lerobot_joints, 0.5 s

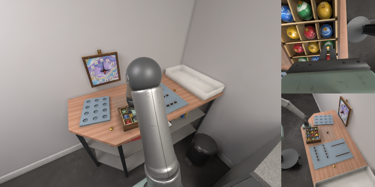R joints 6 26 -6 116 -1 38 86, 480 -100 70, -2 -6 -100, -99 12 1, 9. Torso joints 530. Camera 9 109 704, 69 -37 -62, -47 -88 0
{"j1.pos": 5.9, "j2.pos": 26.4, "j3.pos": -6.1, "j4.pos": 116.1, "j5.pos": -1.4, "j6.pos": 37.8, "j7.pos": 86.3, "grip.pos": 8, "t1.pos": 530.3}

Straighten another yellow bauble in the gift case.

{"j1.pos": 5.3, "j2.pos": 26.0, "j3.pos": -6.5, "j4.pos": 115.9, "j5.pos": -1.9, "j6.pos": 38.5, "j7.pos": 86.9, "grip.pos": 22, "t1.pos": 530.4}
